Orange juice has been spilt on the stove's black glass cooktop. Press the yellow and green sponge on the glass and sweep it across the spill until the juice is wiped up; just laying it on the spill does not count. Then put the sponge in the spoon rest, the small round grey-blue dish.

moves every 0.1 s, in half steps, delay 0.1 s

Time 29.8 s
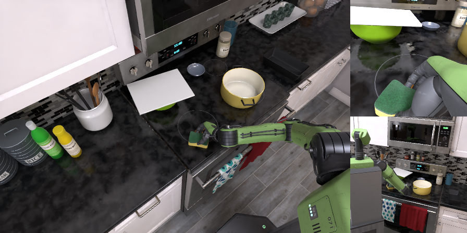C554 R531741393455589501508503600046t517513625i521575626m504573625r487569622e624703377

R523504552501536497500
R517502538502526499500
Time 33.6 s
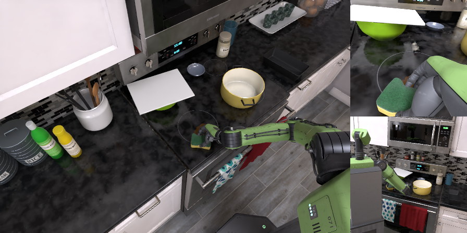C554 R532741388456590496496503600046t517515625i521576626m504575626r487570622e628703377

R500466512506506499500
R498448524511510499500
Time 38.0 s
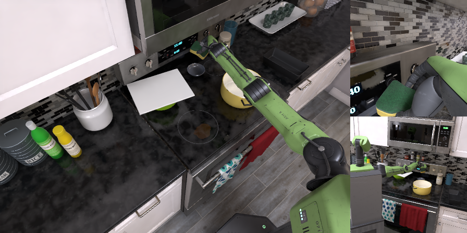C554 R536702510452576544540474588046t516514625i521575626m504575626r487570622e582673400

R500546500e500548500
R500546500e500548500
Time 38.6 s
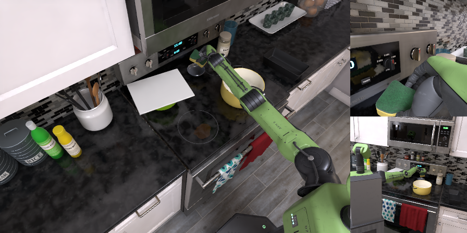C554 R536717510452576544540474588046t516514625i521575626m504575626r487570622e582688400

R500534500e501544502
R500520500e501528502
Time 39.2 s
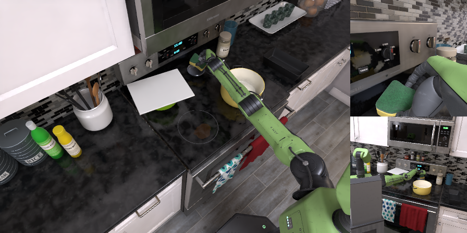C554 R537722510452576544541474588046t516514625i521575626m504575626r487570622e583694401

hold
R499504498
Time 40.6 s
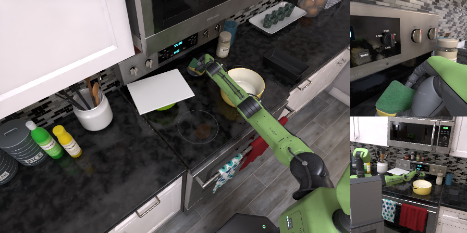C554 R535729508453577542540476588049t516513625i521577626m504577626r487573622e582696400

Rt499488499i500515499m500516499r501519499
Rt500489499i500513499r501515499
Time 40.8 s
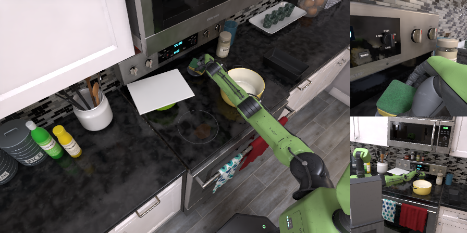C554 R535729508453577542540476588065t515507625i521587626m504587626r487584623e582696400

Rt500494500i500506500
hold
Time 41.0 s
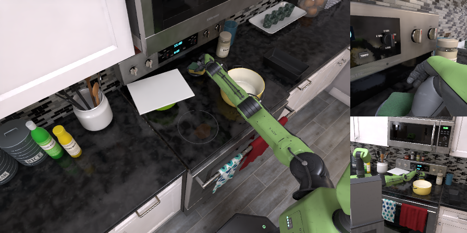C554 R535729508453577542540476588077t515501624i521593625m504592625r488592622e582696400

Ri500499500
R500496500t500501500
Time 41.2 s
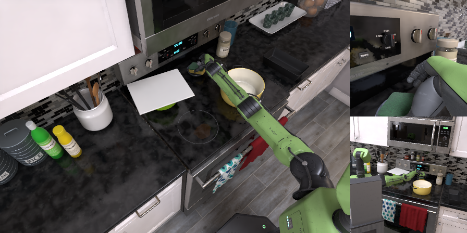C554 R535729508453577542540476588077t515500625i521593626m504592625r488593622e582696400

R499484498497500499500
R495470496495502499500
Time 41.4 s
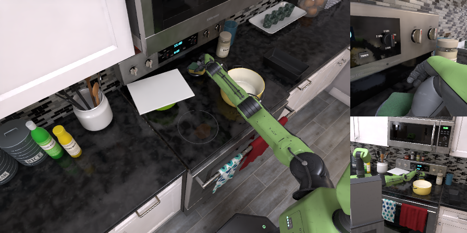C554 R535728508453578542540476589076t515501624i521592625m504592625r488593622e582695400

R493456492495502499500
R493442488494504497500t500494500i500506500m500506500r500506500
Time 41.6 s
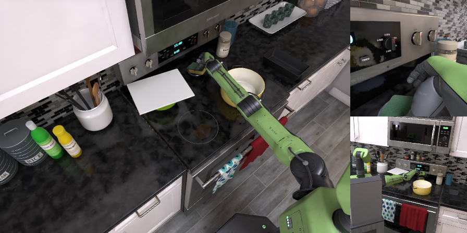C554 R535724508454579541541478589076t515501624i521592625m504592625r488593622e581694400

R493428483492504498500t500486499i500511500m500514500r500514500
R494420478490504499500
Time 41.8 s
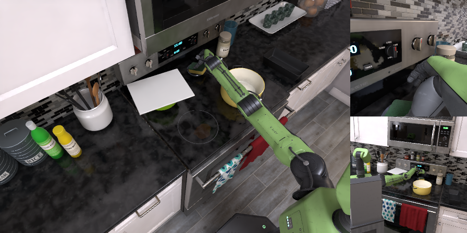C554 R534717506455581539542480589091t515494624i521599626m504600625r488600622e581692400

R497418474488504500500i500506499
R502422471488504500500i500503499
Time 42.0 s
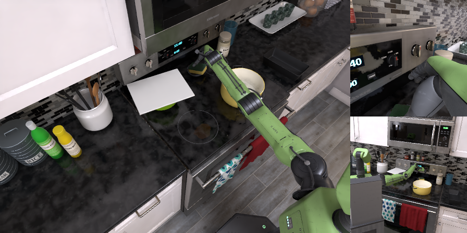C554 R534709503456582537543484589096t515488623i521604625m504606625r488606622e581690401

R503432473489504501500
R505444476491502500500
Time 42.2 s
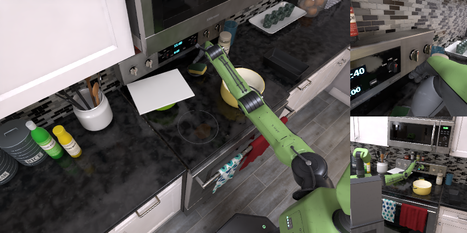C554 R534702500456583534545487588096t515488623i521605624m504606625r488607622e581688401

R504458479494502501500
R503470485496502500500
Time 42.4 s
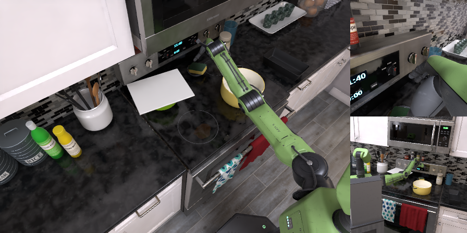C554 R535697498456584532545489588096t515488623i521606624m504606625r488607622e581687401

R500484493
hold
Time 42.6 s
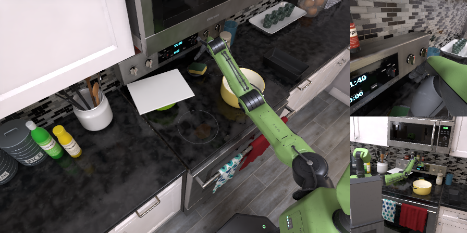C554 R535695497456584532546490588096t515488623i521606624m504606625r488607622e581686401

R500500500
hold
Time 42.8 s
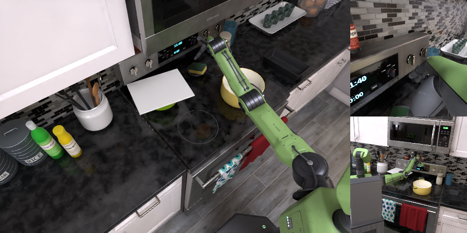C554 R535695497456584532546490588096t515488623i521606624m504606625r488607622e581686401

hold
hold
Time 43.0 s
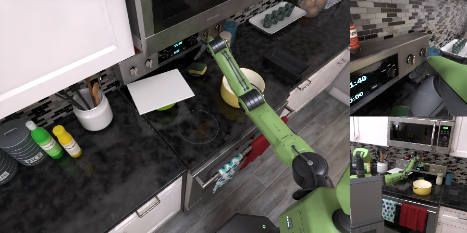C554 R535695497456584532546490588096t515488623i521606624m504606625r488607622e581686401

hold
hold
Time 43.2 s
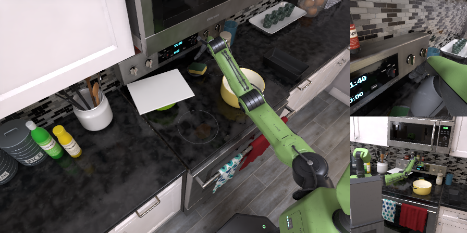C554 R535695497456584532546490588096t515488623i521606624m504606625r488607622e581686401

hold
hold
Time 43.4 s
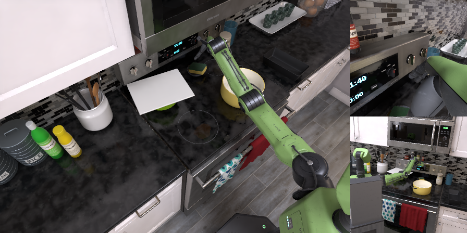C554 R535695497456584532546490588096t515488623i521606624m504606625r488607622e581686401

hold
hold
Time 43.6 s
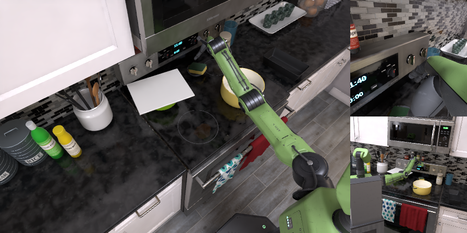C554 R535695497456584532546490588096t515488623i521606624m504606625r488607622e581686401

hold
hold
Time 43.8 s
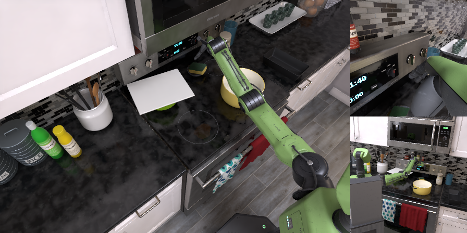C554 R535695497456584532546490588096t515488623i521606624m504606625r488607622e581686401

hold
hold
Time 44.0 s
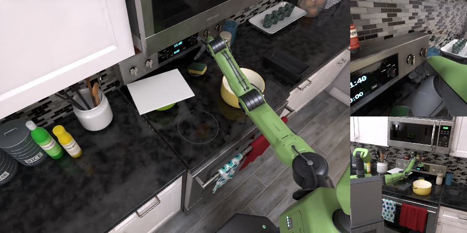C554 R535695497456584532546490588096t515488623i521606624m504606625r488607622e581686401

hold
hold
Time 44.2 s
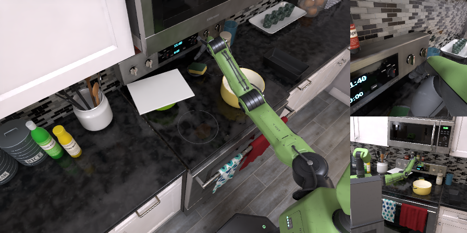C554 R535695497456584532546490588096t515488623i521606624m504606625r488607622e581686401

hold
hold
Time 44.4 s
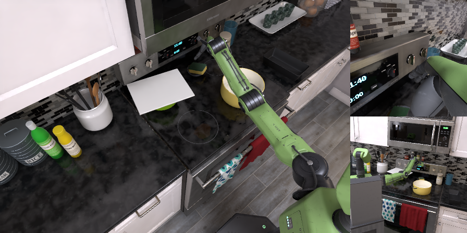C554 R535695497456584532546490588096t515488623i521606624m504606625r488607622e581686401

hold
hold
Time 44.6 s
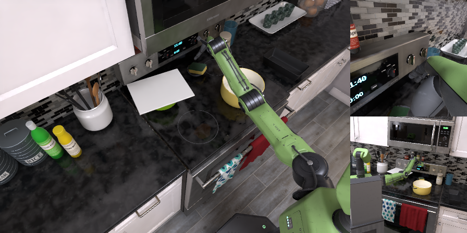C554 R535695497456584532546490588096t515488623i521606624m504606625r488607622e581686401

done
